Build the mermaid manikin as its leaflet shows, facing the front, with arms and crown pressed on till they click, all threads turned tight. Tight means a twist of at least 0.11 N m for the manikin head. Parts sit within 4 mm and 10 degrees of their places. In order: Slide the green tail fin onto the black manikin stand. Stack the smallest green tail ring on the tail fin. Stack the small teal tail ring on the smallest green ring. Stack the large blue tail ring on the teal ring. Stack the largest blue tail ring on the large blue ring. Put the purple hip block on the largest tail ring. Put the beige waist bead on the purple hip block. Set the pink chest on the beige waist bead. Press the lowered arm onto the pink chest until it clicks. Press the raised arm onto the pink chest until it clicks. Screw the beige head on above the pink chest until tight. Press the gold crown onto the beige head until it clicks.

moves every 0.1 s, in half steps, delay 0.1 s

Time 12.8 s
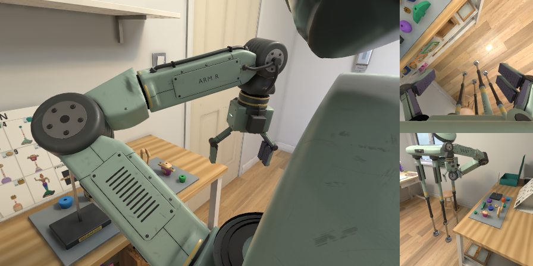C523 R526566376491599505597507521120e454533336

hold
R500494500
R500480500e500482500
R500468500e500466500
R500464500e498460499
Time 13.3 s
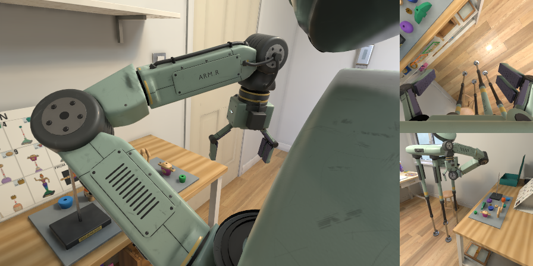C523 R526562376491599505597507521120e454529337

R500474500e498472499
hold
hold
hold
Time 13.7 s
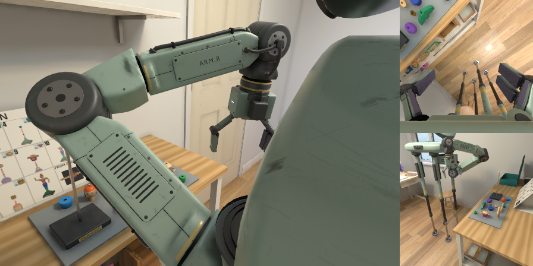C523 R526558376492599505597507521120e454526336

hold
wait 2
B500497500
B500493500
B500488500
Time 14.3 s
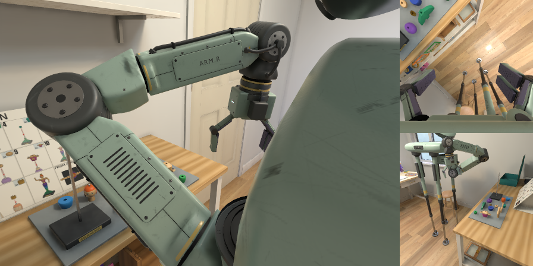C523 R526558376492599506597507521120e454526337

B499484500
B499479500
B499475500
B499472500
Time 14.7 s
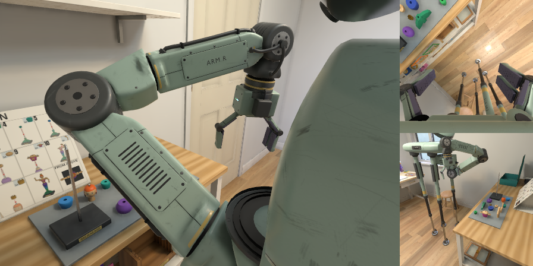C523 R531558383492599506597507521120e459526345

B499469500
B499466500
B499462500
B499460500
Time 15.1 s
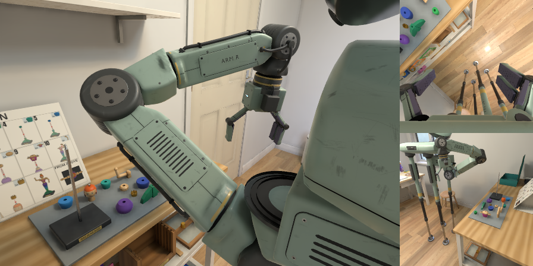C523 R538558393492599506597507521120e465526354

B499459500
B499457499
B499457499
B499458500
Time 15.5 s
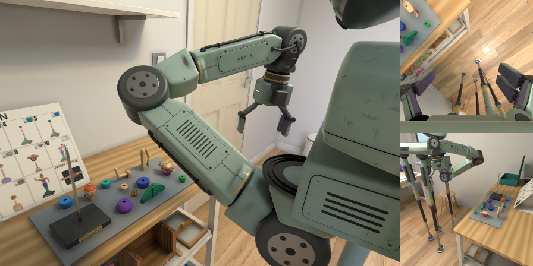C523 R548558408492599506597507521120e475526369

B499458500
B498458500
B498460500
B499462500
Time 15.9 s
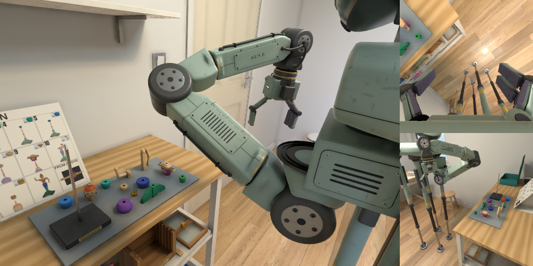C523 R559558424492599505597507521120e486526384

B499464500
B499467500
B499469500
B499474500
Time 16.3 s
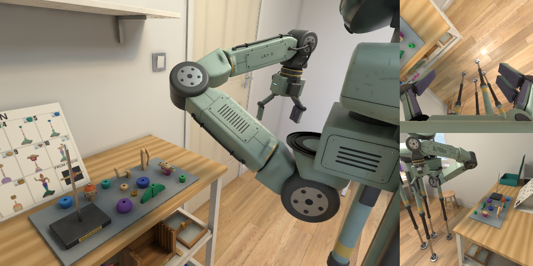C523 R569558439491599505597507521120e497526400

B500478500
B500482500
B500486500
B499491500
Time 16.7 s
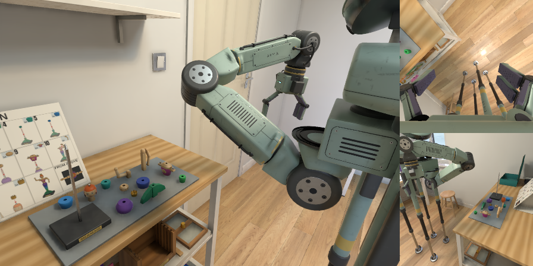C523 R573558446491599505597507521120e501526406

B499496500
hold
hold
hold
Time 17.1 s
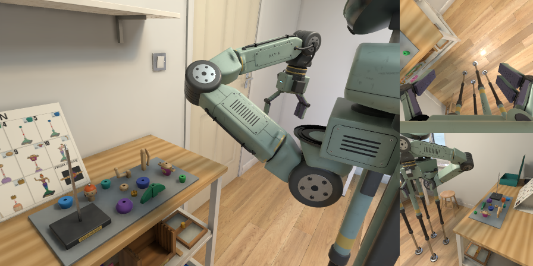C523 R575558448491599505597507521120e502526408

hold
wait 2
R501502503501498498500
R501502504501494498500
R500504506503490497500
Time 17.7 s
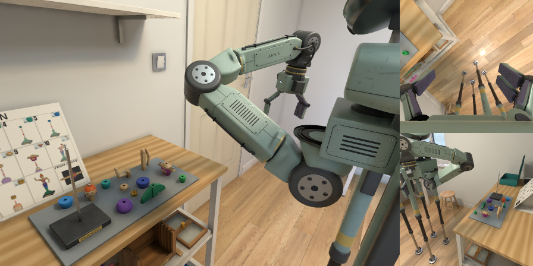C523 R575559448492600506597506522120e502526408

R501506509504488495500
R503506509504488493500
R505506512506484494500
R503508516507480492500
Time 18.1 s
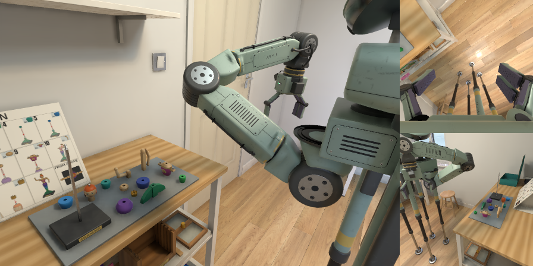C523 R575560450496600508595502531120e501526407

R505510518506478489500
R504510520506476487500e490514497
R504510520508474488500e489516496
R505510523509472486500
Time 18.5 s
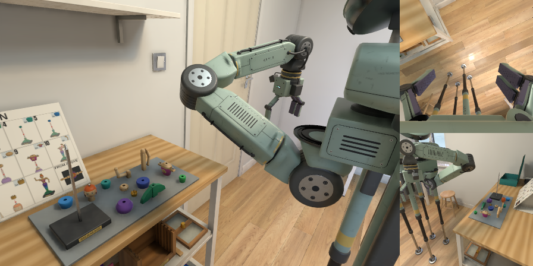C523 R576562454502599512588492548120e500528406

R505510525507470483500
R504510527508468482500
R503510528509464480500
R505508531509462478500
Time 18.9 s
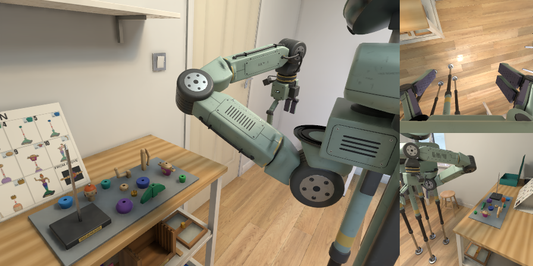C523 R577564461512597521569477569120e496532403

R504508533507460477500
R504508535507458473500
R501506536507458471500
R499504535507458471500
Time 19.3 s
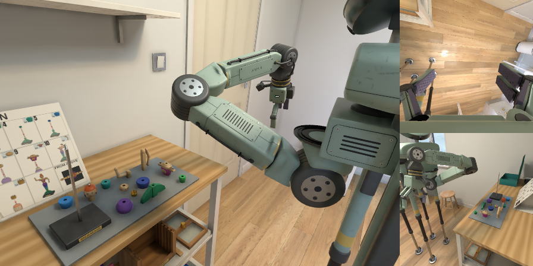C523 R578566467521593530542464583120e494534401

R501502536506458468500
R500500538507456464500
R498498539506454462500
R496496539505454459500
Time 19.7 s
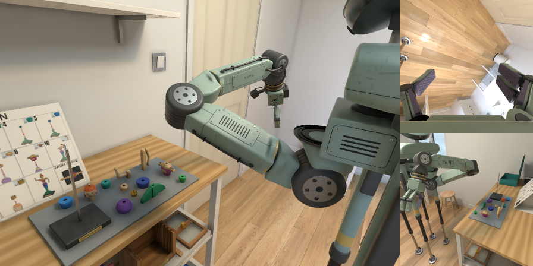C523 R578566476531585543502455589120e491539397

R495494536503456457500
R493490536503456453500e484526472
R491486535501456450500e485522468
R492484533500458448500e486524470
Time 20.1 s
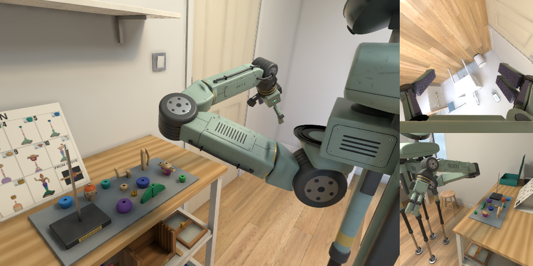C523 R577565484541572557457461581120e487544392

R490482530501462446500e486530470
R487478527500462441500e487532469
R486474523498466441500e487532469
R485472520499470439500e489532469
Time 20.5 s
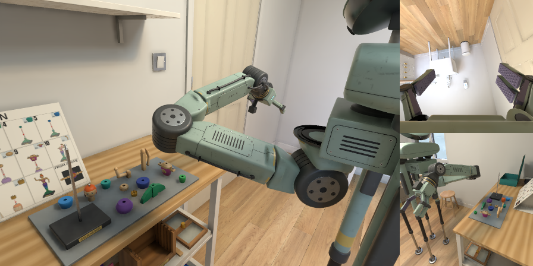C523 R575560490549553569423488563120e484550386

R484470516497472436500e488532465
R482466509497476432500e491534463
R482464505497480430500e493536464
R481462500496484427500e493534462
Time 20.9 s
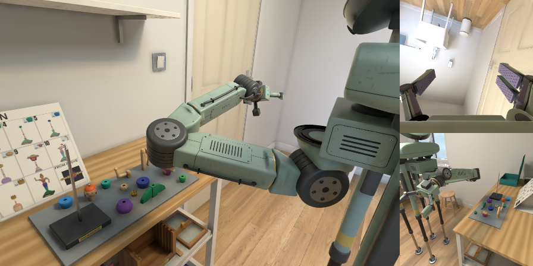C523 R571552493555526580418536545120e482559377

R482460492494490427500e495534463
R481456486494496427500e495538463
R481456479496502427500e497540463
R482450471500508429500e500540466
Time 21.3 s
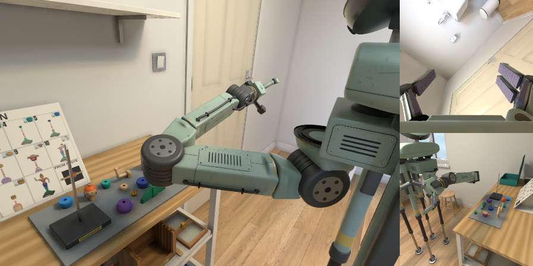C523 R566543491558497581449576539120e481566369

R489432461515516440500e500542473
R509412452542520474500
R531410455570512516500
R551420458588502547500
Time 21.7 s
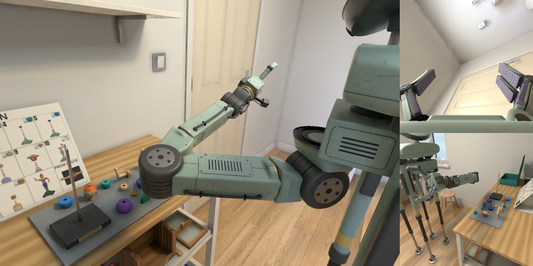C523 R567528482563467570472575560120e481567364

R560434458597494558500
R565446456603490560500
R565460454601490558500
R563478455601490553500
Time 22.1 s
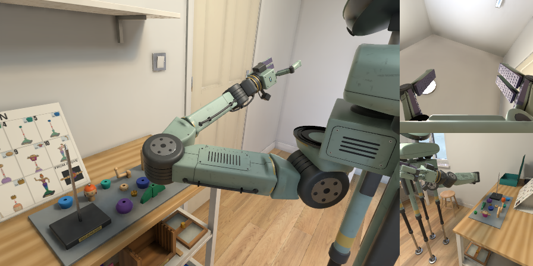C523 R580514473578455543452500587120e481565373

R563492455603490552500e505556582
R560504456604492550500
R559512447606502549500
R555510419592524540500
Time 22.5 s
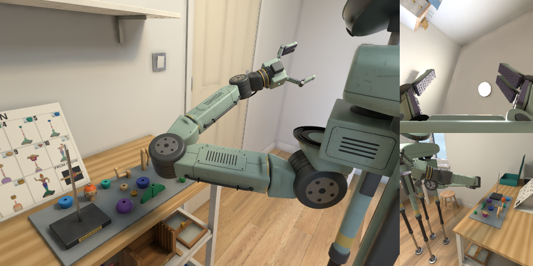C523 R593513462593466516463423552120e483570388

R533504397559546527500
R506500384531560521500
R482500381517564520500
R464506382514566521500
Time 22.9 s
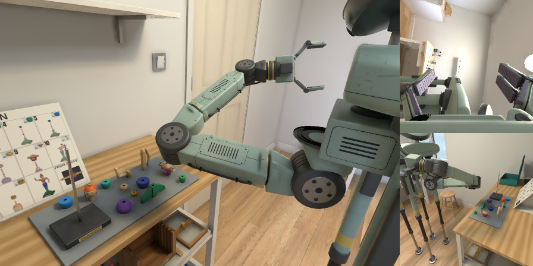C523 R598514440595486472492403523120e485566399

R455516385515568524500
R451530392519572527500
R448542399524574531500
R447550418530570531500
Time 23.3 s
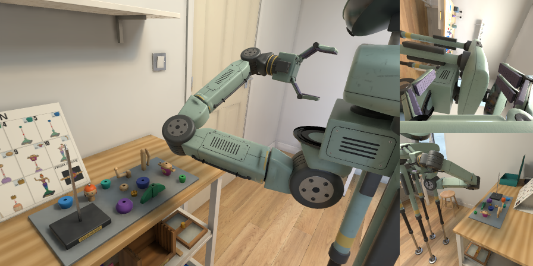C523 R587520413565513425522402501120e490563410

R439554434533570529500
R437546446533566523500e584566630
R436532444531570516500e659640692
R432520438523574507500e688608667
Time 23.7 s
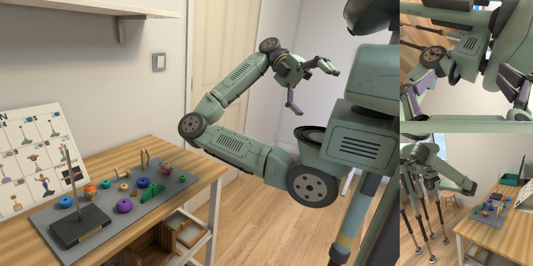C523 R574530399518542411528411463120e509575436

R420510428518580504500e647538604
R405504430513580498500e601500560
R397496442509572486500e581490543
R403490456502554473500e560486528
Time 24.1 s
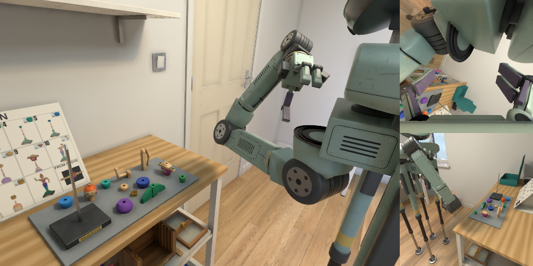C523 R557532387476553419502417445120e531579451

R415486464497536463500e535486515
R422490467494526460500e520488509
R422494469491524462500e515494507
R423500471491526463500e510492503
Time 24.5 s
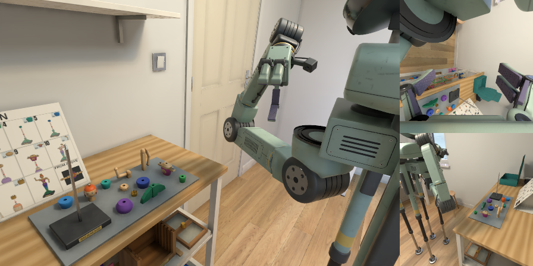C523 R539530379473561426464422449120e539576455

R422508475493526464500e511492504
R426514476495524465500e510492503
R426520481496524467500e508492502
R428526483497524470500e511498506
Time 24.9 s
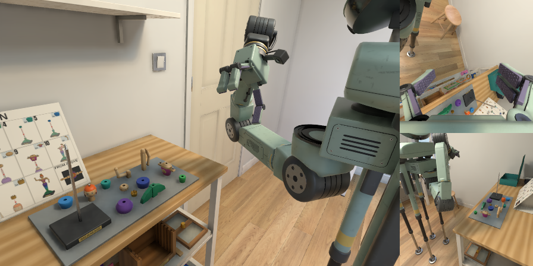C523 R521533374479567429431438462120e542573456

R431532486497524472500e511498504
R432534489497526472500e513496504
R438538491498524474500e513498504
R441542494499522477500e511498504
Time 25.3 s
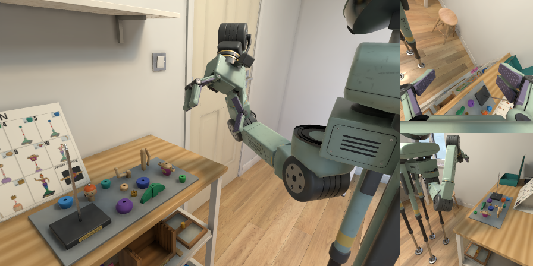C523 R507541371483570431413456477120e544573457

R445542495501522477500e508494502
R448544498500522479500
R452544499500522481500e511500504
R458546501502520482500e511498504
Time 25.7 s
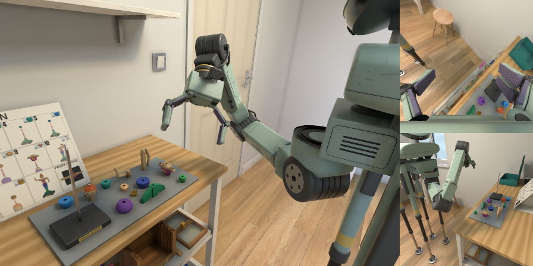C523 R497549371485573433405471489120e545573457

R461544502504518482500e508492502
R467542504501516484500
R471542505500516485500e509498505
R475538507502514488500e513498504
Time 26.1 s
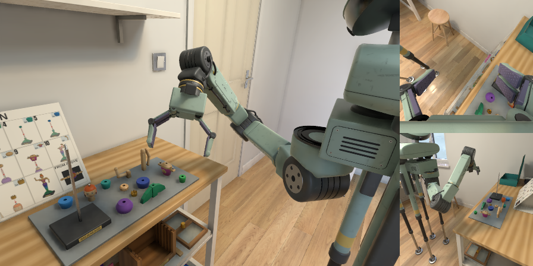C523 R489559372488575435401485502120e546572458

R479534508504512489500e508496502
R481532507504512489500e504496501
R484528505501510490500e506498502
R488524505501510492500
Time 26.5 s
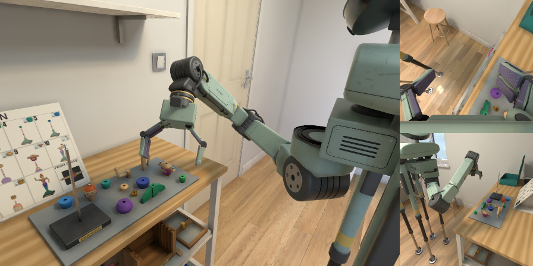C523 R484567373489578438401496511120e548572458

R490520505502508494500
R492518504501506496500
R495514503501504496500
R497508501
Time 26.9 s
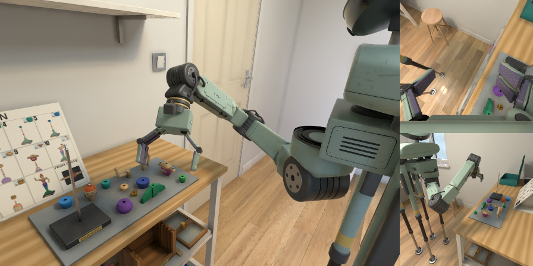C523 R483571374490579439401500516120e549572458

R497502501
hold
hold
hold
R496504520503506499460
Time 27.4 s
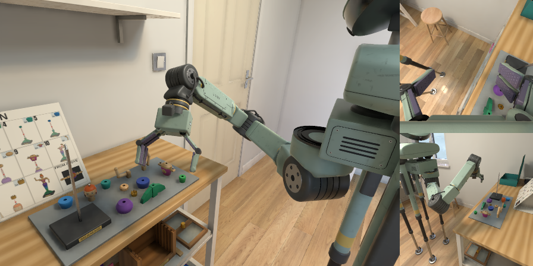C523 R482572374490579439401500516120e549572458

R492508544507514498460
R487512567507520498460
R485514581505522497500
R481514591503524499500
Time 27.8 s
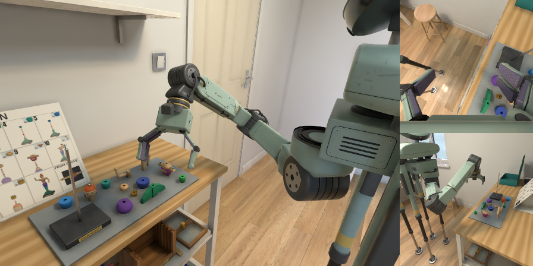C523 R481573383485581443403500525120e554572459

R481514591499526502500
R481514593492526504460
R481514591486526506460
R483512579482524509460
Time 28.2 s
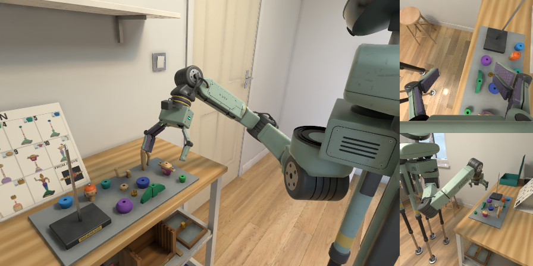C523 R477576403474579445410500543105e565577461

R486510565484520512460
R489506549486514510460
R494504532492510506460
R498502514497504503464
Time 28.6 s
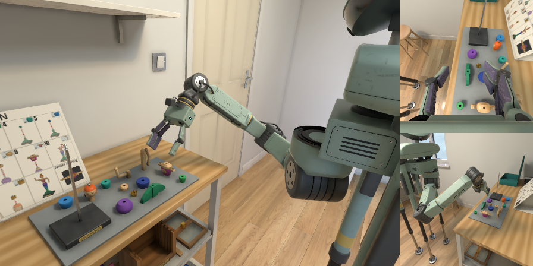C523 R474579418460570440417501556069e572587460

hold
R500500500
hold
R498502499
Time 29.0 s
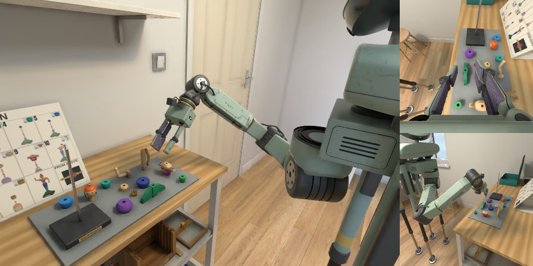C523 R473579420458568440418500557033e573588459

R496516494
R494532487
R491548482
R490558480
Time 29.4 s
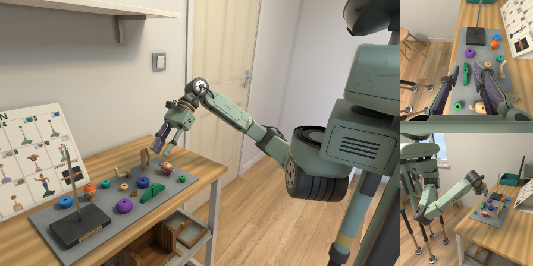C523 R472582418458568440418500557033e573590459

R490562478
R492558480
R493546483
R493530489
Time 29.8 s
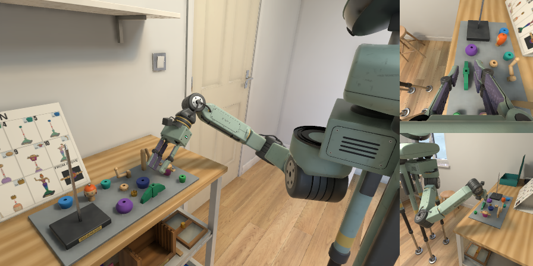C523 R470597413458568440418500557033e574600456

R497516495
hold
hold
hold
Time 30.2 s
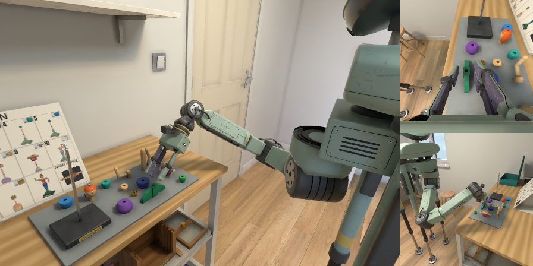C523 R469600412458568440418500557033e574601456

R496516494
R491532489
R489536488
R493534489
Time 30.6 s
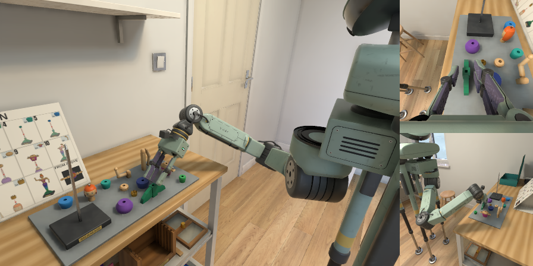C523 R468604411458568440418500557033e574603455

R493532489
R494526492
R497516495
hold
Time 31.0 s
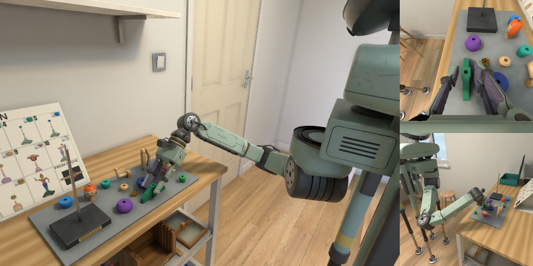C523 R467610409458568440418500557033e574607454

R500500500
R500500500500502500477
hold
R500500500500500500500
hold
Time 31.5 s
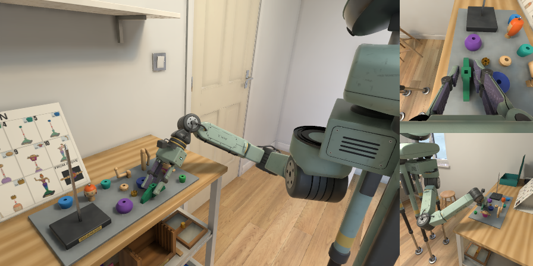C523 R467611409458568440419500558028e574607453

hold
hold
hold
hold
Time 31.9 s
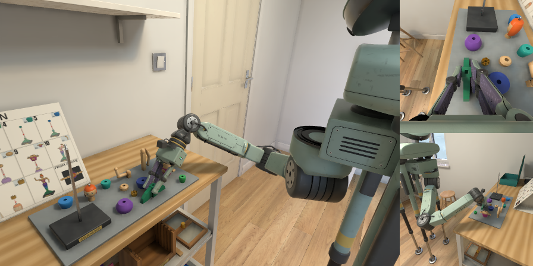C523 R467611409458568440418500558017e574607453

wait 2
R498476499
R495450496
R477430486
R457422478500502500500
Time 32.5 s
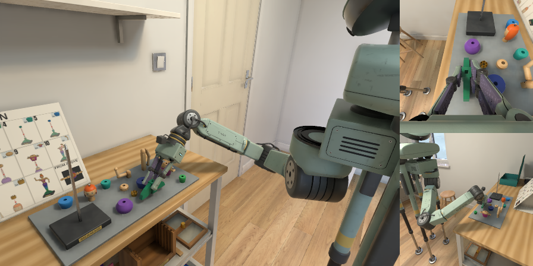C523 R466603408458568440418500558017e569601456

R442418471
R438416465
R438420465499504502500
R438418465
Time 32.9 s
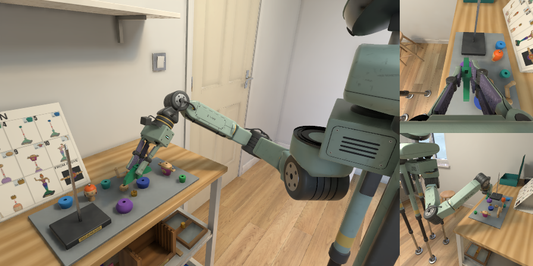C523 R453585401458569441419501558017e553586458

R437418467
R437418467499502502500
R437418467499504502500
R440420466
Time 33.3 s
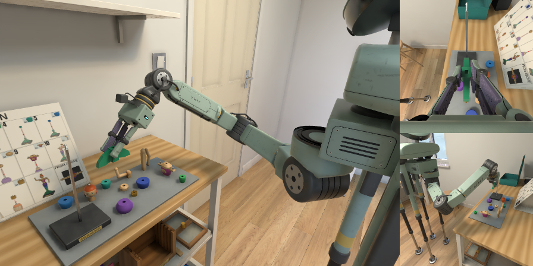C523 R441570395457569441420500559017e541574456

R446422466499504502500
R452426468
R475442473499504502500
R498460479
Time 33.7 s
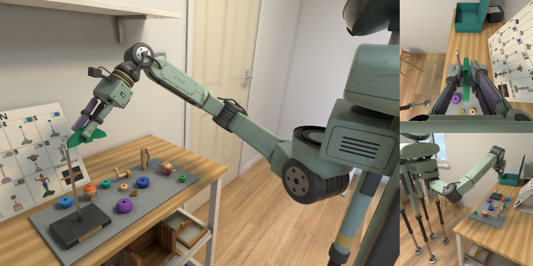C523 R429552388456568442421500561017e527560449

R506480489
R503494497
hold
hold
